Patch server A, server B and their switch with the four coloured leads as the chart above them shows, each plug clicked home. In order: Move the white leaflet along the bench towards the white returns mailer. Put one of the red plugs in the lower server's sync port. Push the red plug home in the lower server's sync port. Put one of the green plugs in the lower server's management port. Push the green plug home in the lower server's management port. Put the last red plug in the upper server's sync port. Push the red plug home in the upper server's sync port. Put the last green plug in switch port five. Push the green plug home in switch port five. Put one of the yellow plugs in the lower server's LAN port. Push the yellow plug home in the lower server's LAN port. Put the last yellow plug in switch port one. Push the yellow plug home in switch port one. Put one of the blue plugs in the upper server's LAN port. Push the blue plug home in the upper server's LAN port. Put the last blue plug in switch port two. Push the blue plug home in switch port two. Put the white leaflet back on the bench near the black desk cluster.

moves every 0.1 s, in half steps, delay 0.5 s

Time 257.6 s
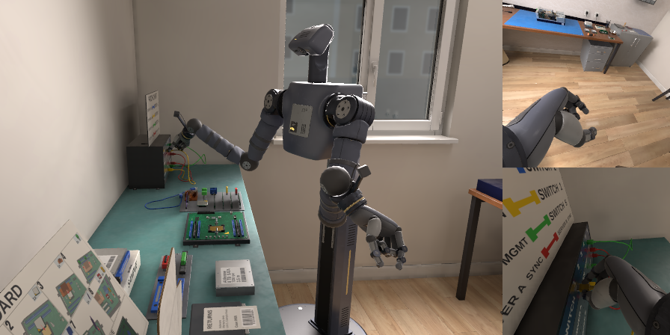C515 R397605728428569498505508600000t508539623i516560626m507545563r490543556l478542550e499611693 L581607442499569428403480483017t515476624i515431625m506457574r491460565l478461559e568615538

R497504500t506484502i498510499m499501507l501498505
R500502500t504484502i498511500m500500503r500500502l500499503
R503500503t501493501i499506500m500500502r500500502l500500502e505498509 L497500500
R504498504t500499500i499501500m500500502r500500502l500500502
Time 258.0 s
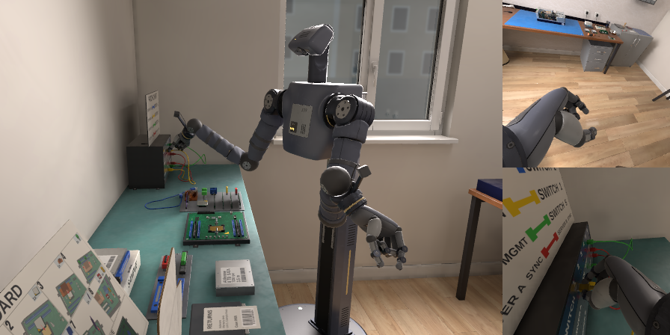C515 R398605728428569497504508600000t509539623i518560626m507544565r490541558l478541552e500612693 L581607442499569428403481483017t515476624i515431625m506457574r491460565l478461559e568615538

R504500504r500500502
R507502499m500500502r500500502l500500501
R510502496r500500502
R513500496
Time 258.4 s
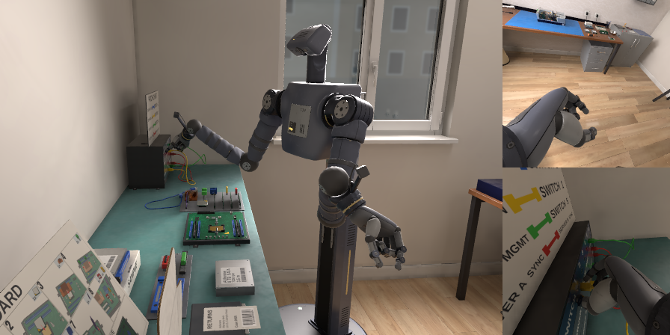C515 R397606728428569497503508600020t516523625i515570625m506544571r490540562l479539557e500612692 L580607442499569428403481483017t515476624i515431625m506457574r491460565l478461559e568615537

R514500495 L504500499
R513502496
R513502496
R513502496
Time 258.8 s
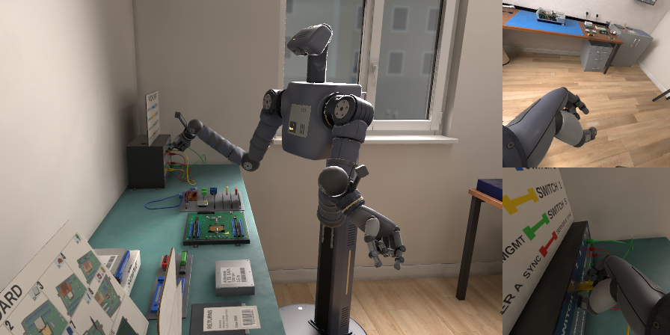C515 R398606728428569497503508600019t516523624i515571625m506544573r490540565l478539559e501612694 L580607442499569428403481483017t515476624i515431625m506457574r491460565l478461559e568615538

R511502498
R507500499
hold
hold
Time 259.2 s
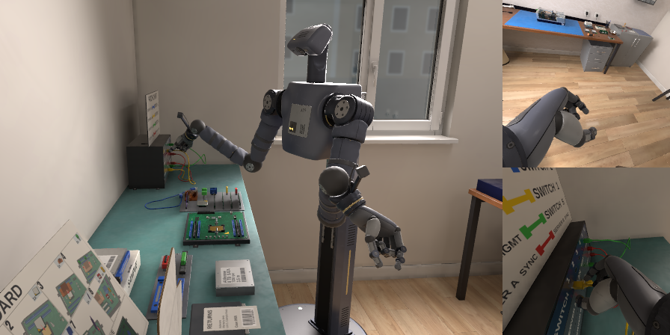C515 R401606728428569497503508600019t516523624i515571625m506544574r490540566l478540559e504613693 L580607442499569428403481483017t515476624i515431625m506457574r491460565l478461559e568615538

hold
R500502500t499505500i500496500
hold
R503502500499500499500t500505500i500496500
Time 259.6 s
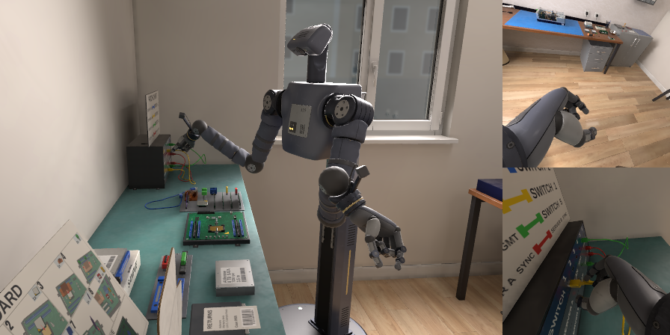C515 R403606727428569497503508600019t516523624i515571625m506544574r490540566l478540559e506614693 L580607442499569428403481483017t515476624i515431625m506457574r491460565l478461559e568615538

Rt500504500i500496500
Rt500504500i500496500
Rt500504500i500495500
Rt500504500i500495500
Rt500504500i501495500
Rt500504500i501494500
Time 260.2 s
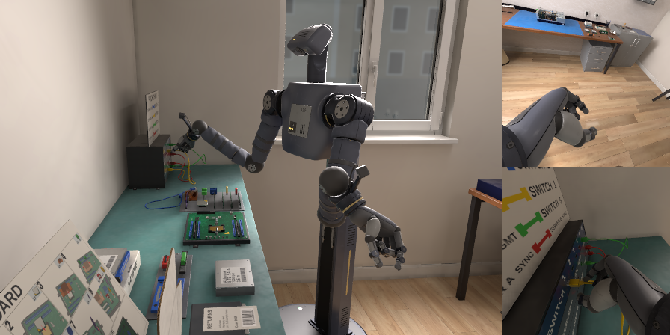C515 R404607727428570496503509600012t515528624i515567625m506544574r490540566l478540559e506614693 L580607442499569428403481483017t515476624i515431625m506457574r491460565l478461559e568615538

Rt500504500i501494500
Rt500504500i501494500
Rt500504500i501493500
Rt500504500i501492499
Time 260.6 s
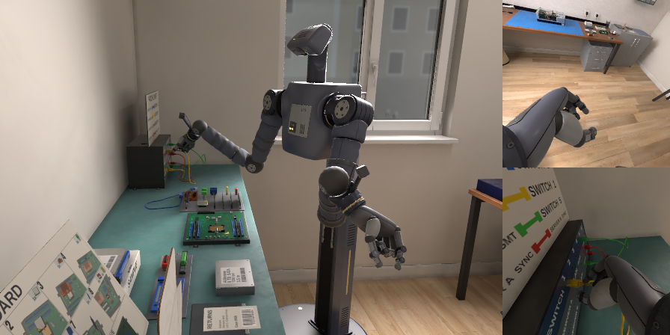C515 R404607727428570496503509600004t515534624i515562626m506544574r490540566l478540559e506614693 L580607442499569428403481483017t515476624i515431625m506457574r491460565l478461559e568615538

Rt500505500i501491498
R498500491t500505500i501495499
R495498486501500501500t500506500
R493498487
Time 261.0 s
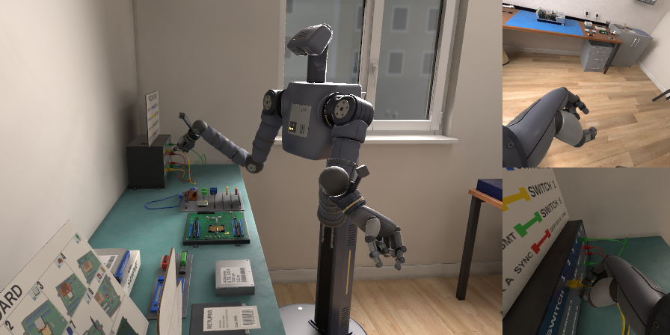C515 R404607727428570496503509600000t515538624i516558626m506544574r490540566l478540559e506614693 L580607442499569428403481483017t515476624i515431625m506457574r491460565l478461559e568615538

R488500490499498501500t500507498i501487496
R485500492t502517492i504473490m500500498r500500498l501500499
R482500492t504530485i508460480m500500497r500500497l501500497
R481500491t505534482i509457477m500500497
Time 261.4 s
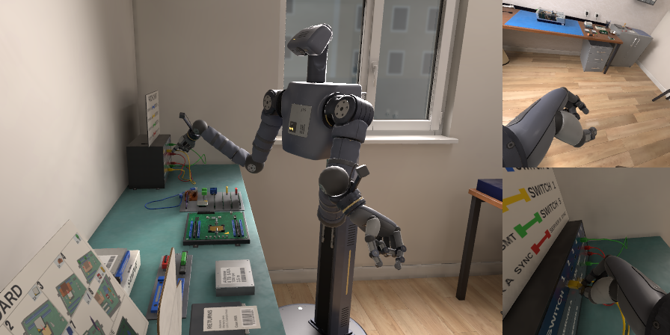C515 R404606727428569497504508600000t515542625i516558627m506544574r490540566l478540559e506614693 L580607442499569428403481483017t515476624i515431625m506457574r491460565l478461559e568615538

R478500488m500500497r500500497
R474500489m500500497r500500497l500500498
R472502490m500500497l500500498 L496502498
R469502490m500500497r500500497l500501498
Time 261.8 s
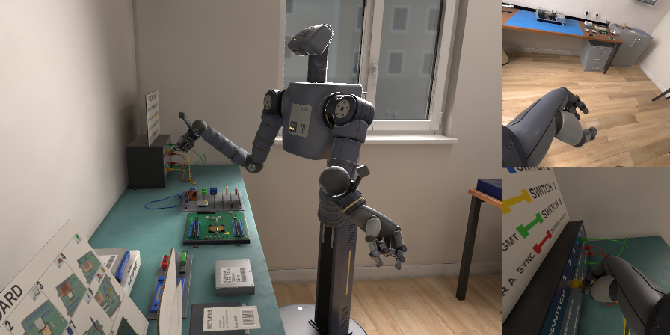C515 R403606727428569497504509600000t515544624i516558627m506544572r490540564l479540558e505614692 L580607442499569428403481483017t515476624i515431625m506457574r491460565l478461559e568615538

R468502489m500500497l501501498
R468504489m500500497r500501497l500501498
R468504489m500500497l500501498
Rm500500497
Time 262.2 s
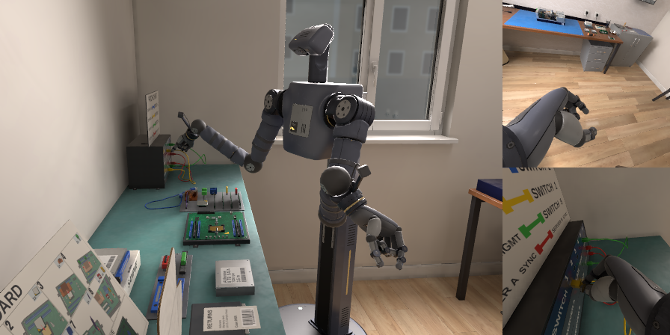C515 R402606726428569497505509600000t514546624i516558627m506544569r490540561l479540555e503613692 L581607442498569428403480483017t515476624i515431625m506457574r491460565l478461559e568615538

Rm500501498r499501498l500501498
hold
R464504487r500501499
R462506486r500502499
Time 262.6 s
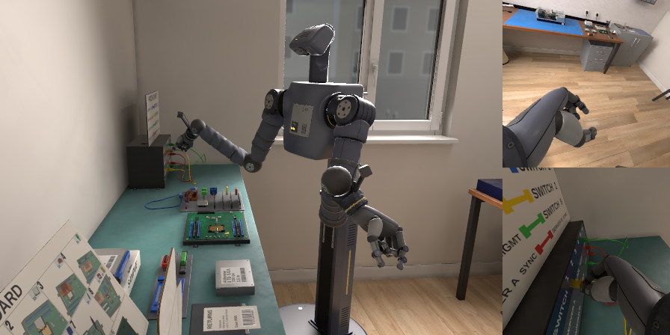C515 R402606726428570498505509599000t514546624i516558627m506544565r490541558l479541552e502613691 L582607442498569428403480483017t515476624i515431625m506457574r491460565l478461559e568615538

R460506486 L487500498
R458508484
hold
hold
Rt507527485
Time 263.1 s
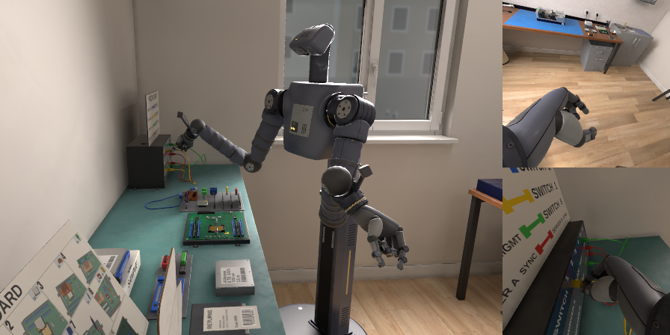C515 R402606726428570498505509599000t514546624i515558627m506545563r490542556l478542551e502613691 L582607442498569428403480483017t515476624i515431625m506457574r491460565l478461559e568615538

hold
hold
hold
R478502488t507526486e500498508
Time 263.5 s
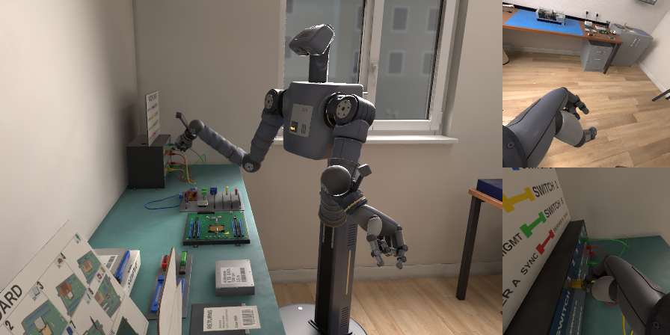C515 R401606727428570498506509599000t512551622i515558627m506545563r490543555l478542551e501613691 L581606443498569428403480483017t515476624i515431625m506457574r491460565l478461559e568615538

R486502494t505515493i506468486m500500502r500499502l500499501
R494504497t504492500i502491495m500498506r500498506l501498505
R499502499t503476502i500508498m500499507r500499506l501498508
R500502497t503473502i499511498m500499505r500498508l501498507
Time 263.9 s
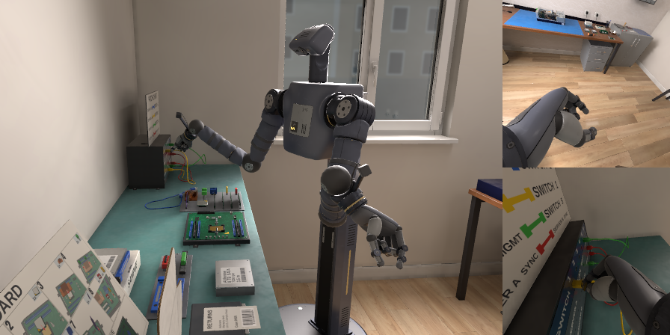C515 R401606727428570498506509599000t512551622i515559627m506546563r490543555l478542550e501613691 L581606443498569428403480483017t515476624i515431625m506457574r491460565l478461559e568615538

R501500499t503477501i499512498m500500502 L497502497
R503498503t500491500i499510499m500500502l500500502 L497502500
R504498507i500508499m500500502l500500501
Rt500502500i500504500m500500502r500500501 L499498501
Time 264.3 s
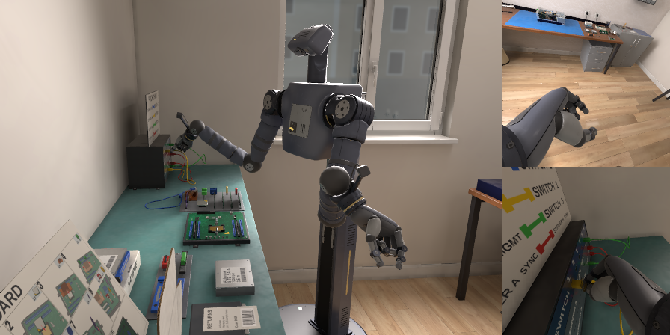C515 R401606727428569497504509600000t512547622i516559627m506544566r490542559l478540553e503613692 L581607442499569428403481483017t515476624i515431625m506457574r491460565l478461559e568615537

Ri500498501m500500502
R499500499i500496501m500499503 L501500499
R497500497i500496501m500500502
R499500496 L506500500
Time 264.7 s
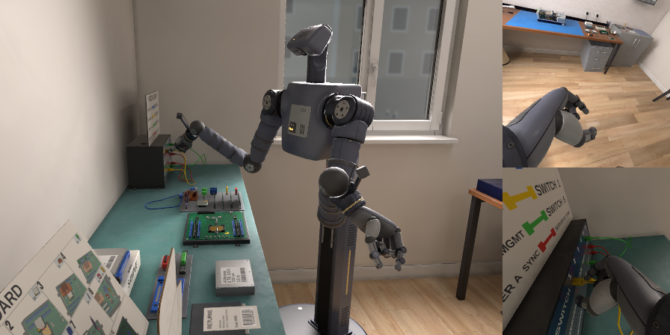C515 R401607727428569496503509600020t515523624i515572624m506544571r490540565l479539559e504613692 L580607442499569428403481483017t515476624i515431625m506457574r491460565l478461559e568615538

hold
R500500500
hold
hold
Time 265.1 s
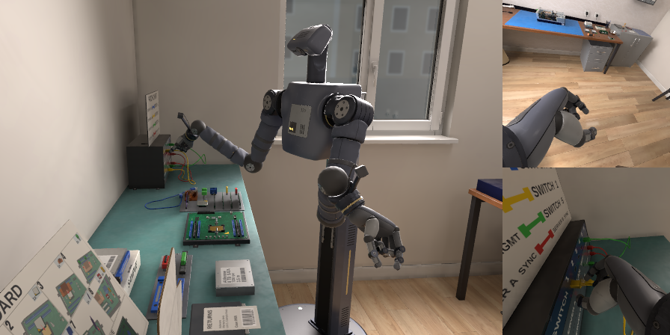C515 R401607727428569496503509600017t515525624i515571625m506543573r490540566l479539560e504613693 L580607442499569428403481483017t515476624i515431625m506457574r491460565l478461559e568615538

hold
hold
hold
hold
R511488500 L500498503500506500500
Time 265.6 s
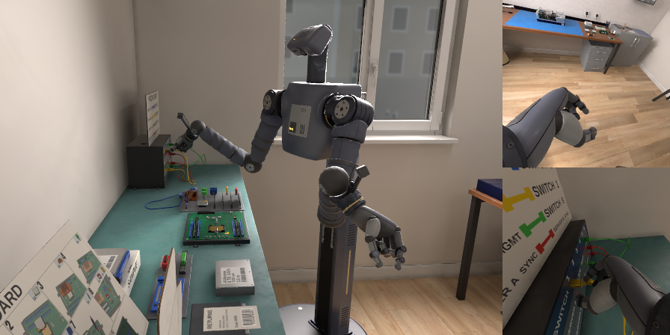C515 R401607727428569496503509600017t515525624i515569625m506544574r490540566l479539560e504613693 L580607442499569428403481483017t515476624i515431625m506457574r491460565l478461559e568615538

R525476501 L501496507499512499500
R541462500500498500500 L507494513500518497500e529512517
R551450497501494501500 L509492516500524497500
R555448474501482501500e533502518 L511490517499530499500
R552454447501470501500e537504517 L511490517499534499500
R540466428501466501500e534506507 L510490520500536497500
R530474418500464503500e530506500 L510490520499538496500
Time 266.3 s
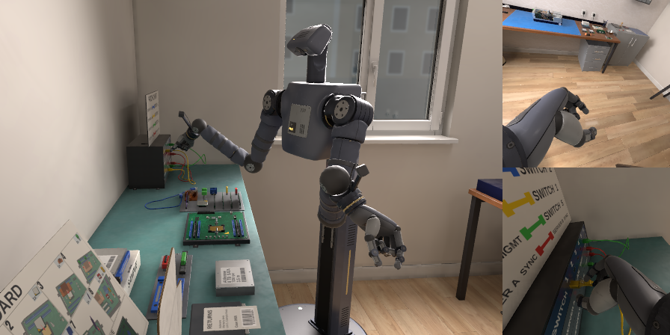C515 R405603727428569496503509600017t515525624i515569625m506544574r490540566l479539560e506614693 L580606443495569428402481489017t515476624i515431625m506457574r491460565l478461559e571617540

R522482412500464503500e526506498 L510490520497536497500e570508526
R519486412501464504500 L510488520497536497500e588502519
R517488412500464503500 L510488520497536497500e594496517
R517486412498464504500 L511488517497536497500e591490519
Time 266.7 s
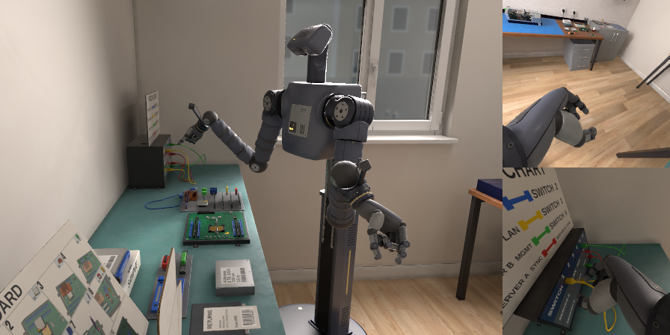C515 R416593719428568486487507599017t515525624i515569625m506544574r490540566l479539560e513614696 L582604447480569431402483512017t515476624i515431625m506457574r491460565l478461559e580619545

R515486410498462504500 L509488519499536499500e577486522
R515488410500464503500 L508488520499536499500e561488525
R515488410500464503500 L508488520497536497500
R514486411498464504500 L508488517496536498500
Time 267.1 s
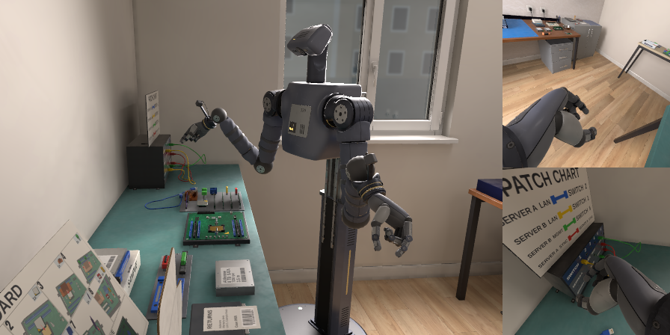C515 R421589699433566467461506592017t515525624i515569625m506544574r490540566l479539560e518616696 L583602452463569438409487539017t515476624i515431625m506457574r491460565l478461559e598620550

R514486411498464504500 L508488517497536500500
R515486410498464504500 L509490519497536500500
R515486410497464503500 L509490519497538500500
R515486410497464503500 L508490517497536500500
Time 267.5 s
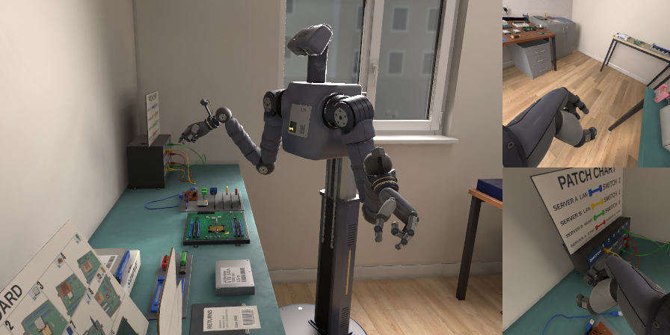C515 R424586681441565452440505580017t515525624i515569625m506544574r490540566l479539560e519616695 L585600456450569447420489559017t515476624i515431625m506457574r491460565l478461559e610618553

R514486411497464503500e470494497 L508488517496536498500
R514488411497464503500 L506490519496536498500
R515488410497464503500 L506490519497536500500
R514486409497464503500 L508488517497536503500
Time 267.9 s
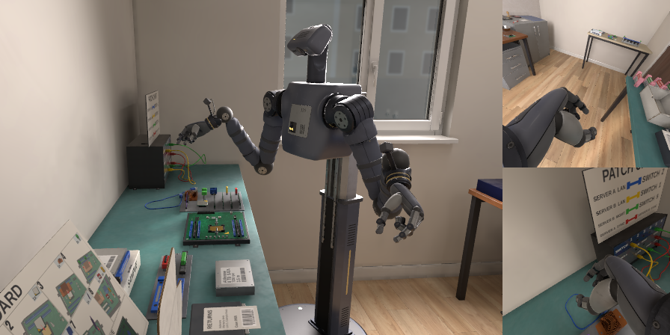C515 R428583658456563436419503559017t515525624i515569625m506544574r490540566l479539560e515616693 L586597461437568463442492581017t515476624i515431625m506457574r491460565l478461559e622614559

R514486409497464503500 L508488517496536501500
R512488410497466503500 L505490517497536500500
R512488421497470503500 L505488517497536500500
R510490434497474500500 L506488516497536503500
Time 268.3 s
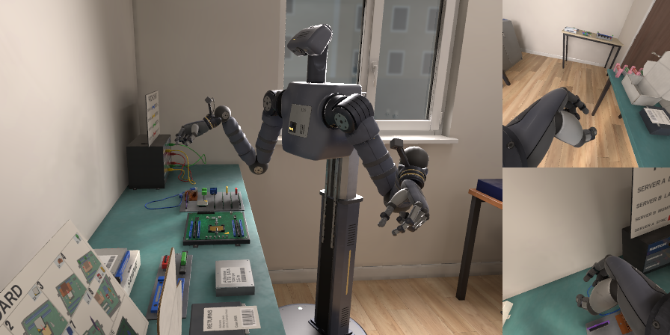C515 R431580640472561426407503538017t515525624i515569625m506544574r490540566l479539560e510615692 L587595465431568477463494593017t515476624i515431625m506457574r491460565l478461559e629610561

R506492448497478500500 L506490516497532503500
R506494459499484501500 L505490514499528501500
R504496472499490501500 L502494511499522501500
R504496483499494501500 L501494507499516501500
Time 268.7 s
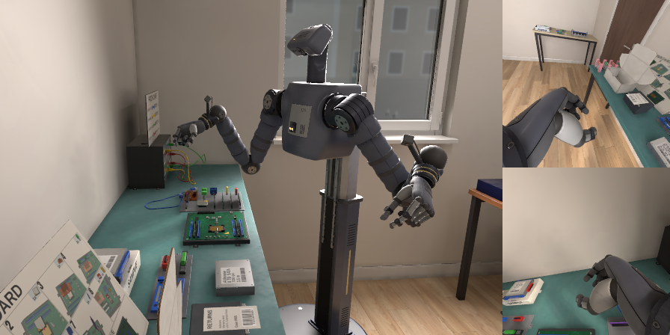C515 R435577620491559420401501512017t515525624i515569625m506544574r490540566l479539560e501614687 L589592470427568495490497599017t515476624i515431625m506457574r491460565l478461559e636605561

R502498490500496500500 L503496506499510501500
L501498504500506500500
L500500503500504500500
hold
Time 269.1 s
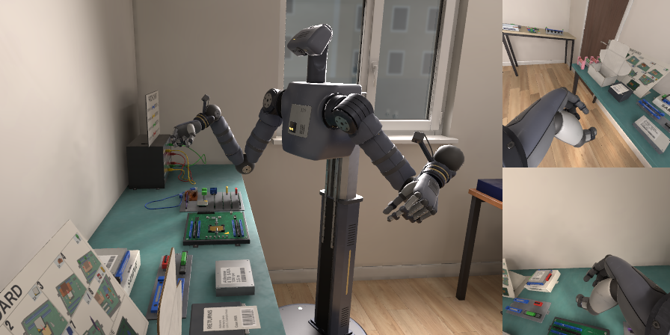C515 R437575606505558419400500494017t515525624i515569625m506544574r490540566l479539560e494612682 L590590474427567513517499599017t515476624i515431625m506457574r491460565l478461559e640602558

R500500500
hold
hold
B497500500
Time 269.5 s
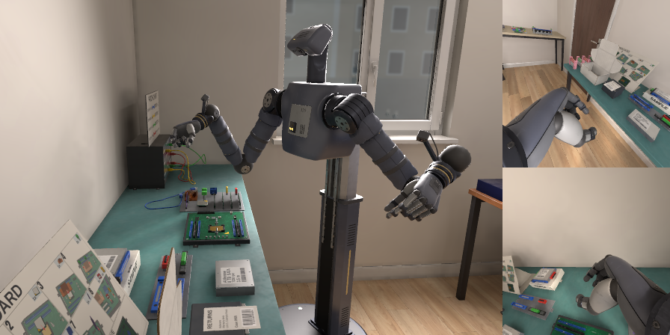C515 R437575604507558419400500492017t515525624i515569625m506544574r490540566l479539560e493612681 L591589475428567518523500597017t515476624i515431625m506457574r491460565l479461559e641601557

B487500500
B472500500
B459500500
R512492508499500501500 B449500500
B443500500
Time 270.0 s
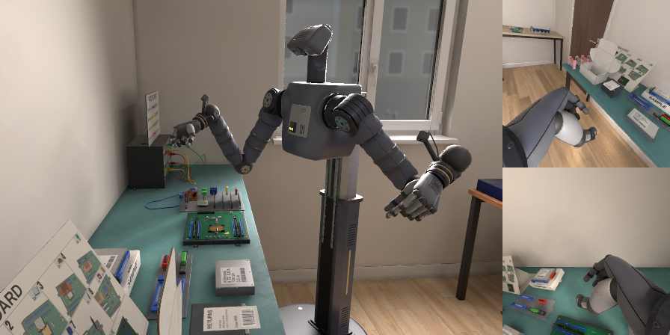C515 R437575604507558419400500492017t515525624i515569625m506544574r490540566l479539560e493612681 L591589475428567518524500597017t515476624i515431625m506457574r491460565l478461559e641601557

B441500500
B443500500
B448500500
B457500501
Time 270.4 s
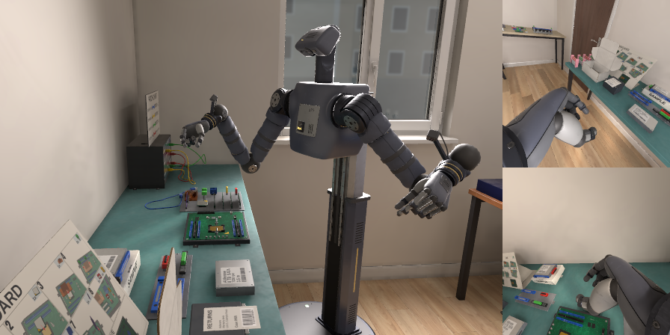C515 R449575611507558419400500491017t515525624i515569625m506544574r490540566l479539560e502612687 L602589482428567518524500597017t515476624i515431625m506457574r491460565l479461559e650601562

B469500501
B483500500
B495500499
B502500495
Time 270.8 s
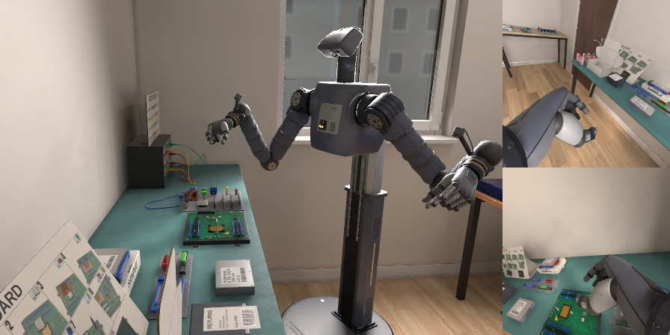C515 R474575625507558419400500491017t515525624i515569625m506544574r490540566l479539560e529612702 L627589496428567518524500597017t515476624i515431625m506457574r491460565l479461559e677601578

B503500489
B502500483
B502500477
R504498504 L501498501 B503500471
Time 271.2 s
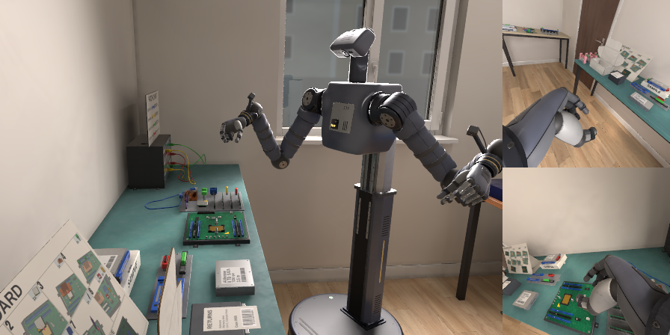C515 R482574630507558419400500492017t515525624i515569625m506544574r490540566l479539560e536612706 L636589501427566517524500597017t515476624i515431625m506457574r491460565l479461559e684601582

B504500466
B504500461
R497502500 L497500500 B505500456
R500500503 B505500451
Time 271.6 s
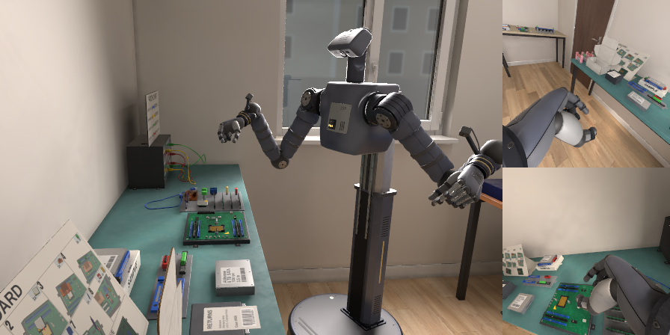C515 R479575634504558419400500495017t515525624i515569625m506544574r490540566l479539560e537612708 L628589499428567520527500596017t515476624i515431625m506457574r491460565l479461559e682601580

B506500446
B506500442
B507500438
B507500434
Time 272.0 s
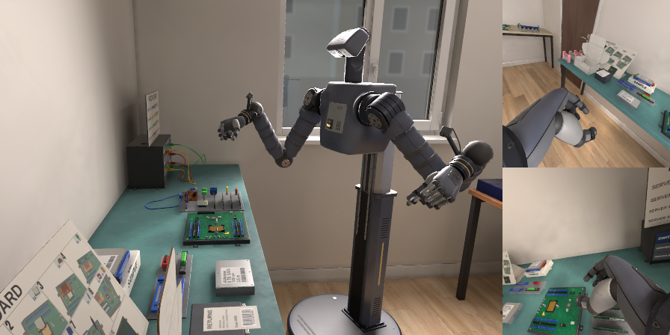C515 R477575648495558419400500506017t515525624i515569625m506544574r490540566l479539560e542612715 L610589498431567528538500593017t515476624i515431625m506457574r491460565l479461559e673601573

L499500501 B508499430
B508499427
R501500501 B509499424
B509499422
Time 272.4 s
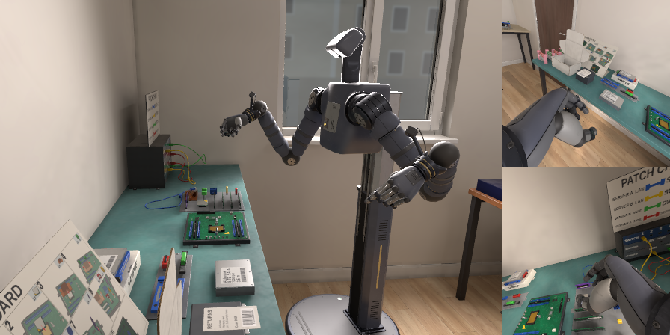C515 R477575674480558421403500525017t515525624i515569625m506544574r490540566l479539560e555612728 L578589501438567541555500584017t515476624i515431625m506457574r491460565l478461559e653601561

B509499420
B509499418
B509499417
B509499416
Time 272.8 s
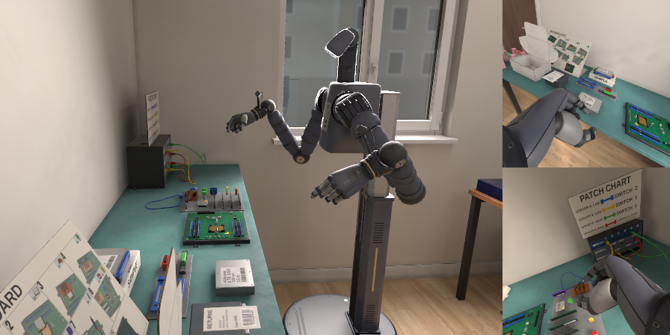C515 R482575703463558427411500546017t515525624i515569625m506544574r490540566l479539560e570612738 L543589512448567554572500569017t515476624i515431625m506457574r491460565l479461559e629601554

B509499415
R501500501 B509499415
B510499415
B510499416
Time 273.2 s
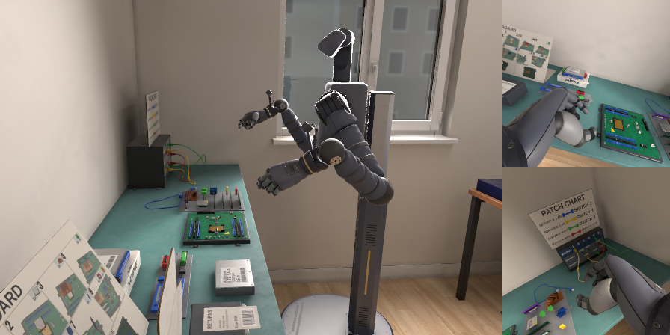C515 R496575733446558439425500566017t515525624i515569625m506544574r490540566l479539560e590612745 L507589533463567565587500549017t515476624i515431625m506457574r491460565l478461559e601601552

B509499417
B508499419
B509499420
B509499422
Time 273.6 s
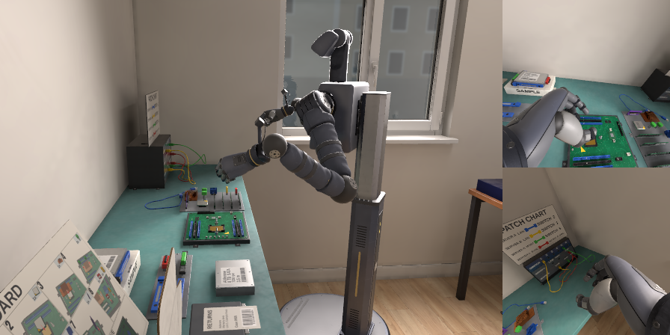C515 R515575757433558453442500582017t515525624i515569625m506544574r490540566l479539560e607612747 L480589559479567571596500528017t515476624i515431625m506457574r491460565l479461559e580601556

R499500501 B508499425
B507499428
B507499431
B507499435
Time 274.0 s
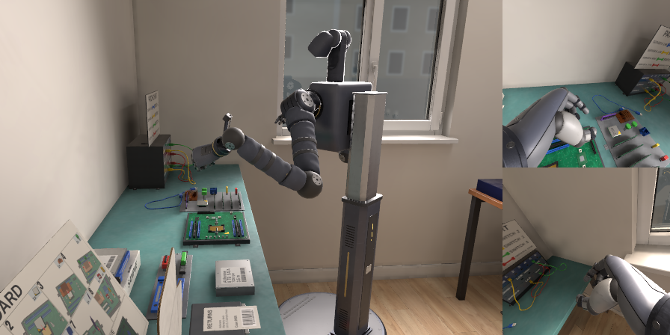C515 R545575779423558474468500595017t515525624i515569625m506544574r490540566l479539560e633612744 L456589599500567575600500500017t515476624i515431625m506457574r491460565l478461559e547601570

B507499439
B507499443
B506499447
R499500499 B505499452
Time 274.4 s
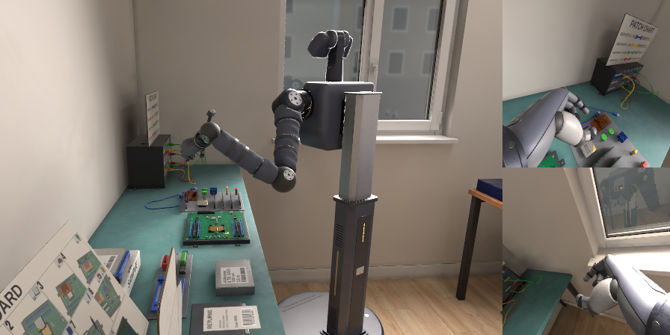C515 R572575790419558491489500599017t515525624i515569625m506544574r490540566l479539560e650612736 L446589635516567573598500478017t515476624i515431625m506457574r491460565l479461559e528601586

B504499456
L500498497 B504499461
L500500497 B503499467
R499500501 B503499473
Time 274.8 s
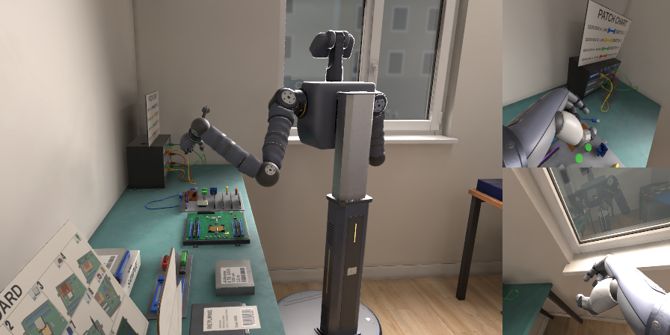C515 R595575795419558506507500600017t515525624i515569625m506544574r490540566l479539560e662612728 L443589664529567569592500461017t515476624i515431625m506457574r491460565l479461559e516601602

B502499478
B502499484
R499498499 L500500497 B501499490
B500499495
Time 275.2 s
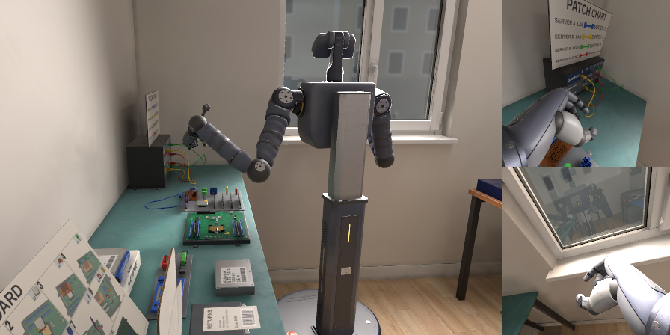C515 R611575795420558516519500598017t515525624i515569625m506544574r490540566l479539560e670612721 L444589684537567565587500450017t515476624i515431625m506457574r491460565l479461559e509601613

hold
R500500500
hold
hold
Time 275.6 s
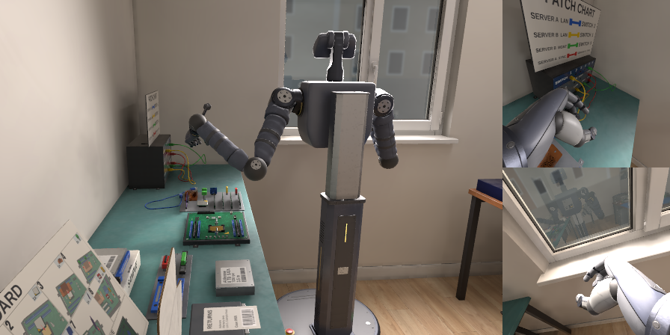C515 R617575795421558520524500597017t515525624i515569625m506544574r490540566l479539560e672612718 L446589692540567563584500446017t515476624i515431625m506457574r491460565l479461559e507601618

L493510495 B500500500
L485522489499502501500
L475538485497506503500
L467550482496508504500
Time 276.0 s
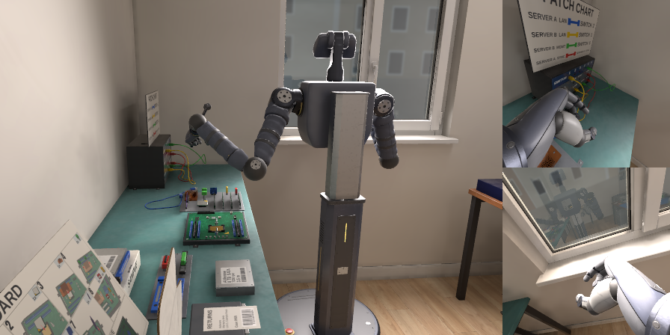C515 R618575795421558520525500597017t515525624i515569625m506544574r490540566l479539560e672612717 L446589692540567563584500446017t515476624i515431625m506457574r491460565l478461559e507601618

L460560477494508503500
L456568475494508503500
L457574477496508504500
L460576480494508505500
